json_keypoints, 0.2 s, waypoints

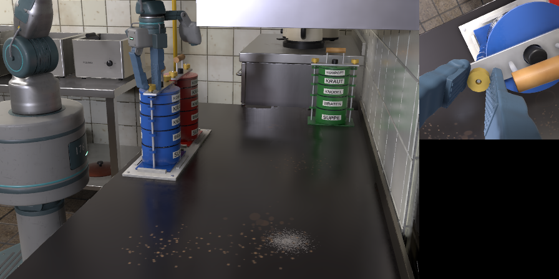R 469 -208 240, 0 0 -100, 70 71 1, 23. Base. Camera 770 -1426 505, -12 94 -32, 99 13 0
{"arm": {"points": [468.6, -208.9, 360.4, 453.8, -224.0, 240.3, 484.2, -192.9, 240.5]}, "base": [0.0, 0.0, 0.000]}

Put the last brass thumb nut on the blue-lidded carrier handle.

{"arm": {"points": [472.8, -212.4, 358.2, 462.8, -215.8, 238.2, 481.8, -208.1, 238.2]}, "base": [0.0, 0.2, 0.000]}
